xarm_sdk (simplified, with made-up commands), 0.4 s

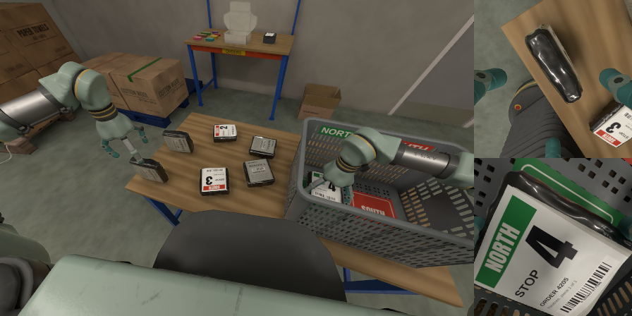R 435 -274 779, 0 0 -100, -98 19 0, 141, tips 0 -78 147, 67 39 146, -69 40 146. L 423 426 897, 0 -1 -100, 99 -15 0, 101, tips 0 59 147, 51 -30 147, -50 -29 146. Base. Camera 102 11 1312, 63 9 -77, 14 -99 0
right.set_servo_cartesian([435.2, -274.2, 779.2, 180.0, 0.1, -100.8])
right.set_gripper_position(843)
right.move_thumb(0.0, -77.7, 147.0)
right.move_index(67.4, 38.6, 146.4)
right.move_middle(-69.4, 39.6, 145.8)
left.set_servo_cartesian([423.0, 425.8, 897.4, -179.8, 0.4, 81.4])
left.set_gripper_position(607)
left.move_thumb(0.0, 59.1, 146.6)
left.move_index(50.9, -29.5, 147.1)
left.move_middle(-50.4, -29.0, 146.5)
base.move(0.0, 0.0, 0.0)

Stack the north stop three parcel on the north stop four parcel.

right.set_servo_cartesian([435.2, -274.0, 780.4, 180.0, 0.1, -100.8])
right.set_gripper_position(754)
right.move_thumb(-1.0, -50.6, 151.0)
right.move_index(21.5, 18.4, 148.4)
right.move_middle(-24.4, 19.6, 148.8)
left.set_servo_cartesian([424.0, 431.3, 869.2, -180.1, -0.2, 83.4])
left.set_gripper_position(610)
left.move_thumb(0.0, 59.2, 146.5)
left.move_index(51.3, -29.9, 147.1)
left.move_middle(-50.7, -29.3, 146.3)
base.move(0.0, -0.2, 0.0)
